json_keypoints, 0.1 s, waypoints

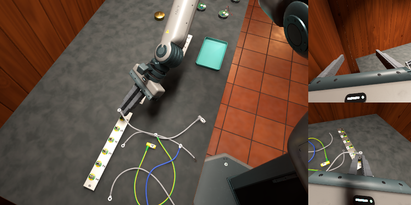R 431 -398 70, 69 25 -68, 34 -94 0, 13. L 619 -16 327, 63 -76 -14, -77 -63 -1, 128. Camera 402 -55 723, -11 -47 -88, -97 24 0
{"right": {"points": [349.0, -427.3, 152.5, 425.8, -382.3, 70.4, 437.0, -413.3, 70.5]}, "left": {"points": [543.6, 75.5, 343.8, 562.0, -63.2, 326.2, 676.4, 30.7, 328.1]}}

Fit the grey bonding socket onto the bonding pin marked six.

{"right": {"points": [339.4, -431.1, 132.4, 430.2, -386.8, 66.9, 437.3, -405.8, 67.0]}, "left": {"points": [543.3, 75.7, 343.7, 561.9, -62.9, 326.2, 676.2, 31.1, 328.2]}}
